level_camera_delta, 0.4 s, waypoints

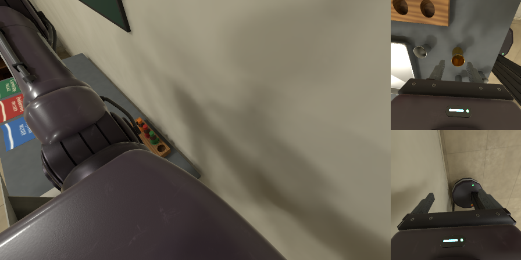R 391 552 -348, 0 100 0, -74 0 -67, 110. L -282 670 251, 0 100 0, 68 1 -73, 54. Base. Head 48 54. Camera 803, 0 81 59, 100 0 0

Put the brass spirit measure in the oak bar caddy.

R500500500500500500500 L501509491500500500500
